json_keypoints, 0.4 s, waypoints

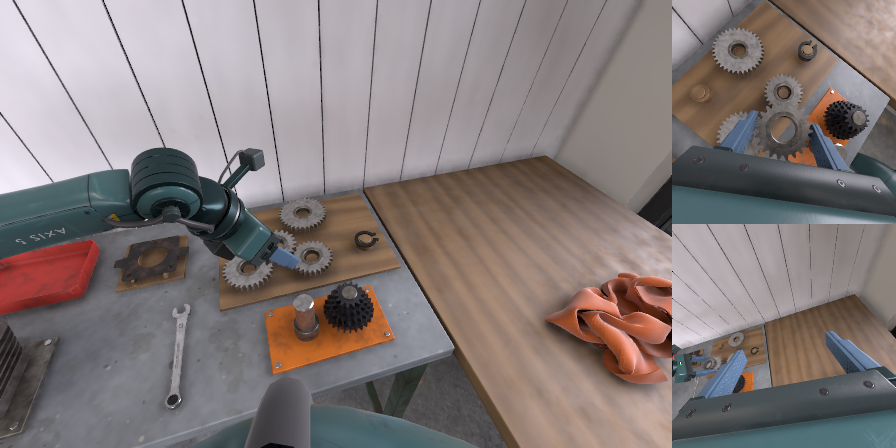R 329 -385 408, 83 9 -55, 8 -100 -4, 110. L 457 38 112, 32 -42 -85, -81 -58 -2, 70. Base. Head -8 43. Camera 112 -11 476, 72 -10 -68, -14 -99 0
{"right": {"points": [229.9, -395.1, 474.7, 324.3, -319.9, 411.0, 334.2, -449.4, 405.4]}, "left": {"points": [418.7, 88.6, 214.6, 420.2, 12.2, 111.7, 493.2, 64.5, 113.1]}, "base": [0.0, 0.0, 0.000], "head": [-0.139, 0.751]}

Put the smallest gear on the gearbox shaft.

{"right": {"points": [229.7, -395.1, 474.7, 324.1, -319.9, 411.0, 334.0, -449.4, 405.4]}, "left": {"points": [345.8, 60.2, 204.1, 337.0, -12.3, 101.8, 406.0, 17.0, 102.6]}, "base": [-0.1, 0.1, 0.000]}
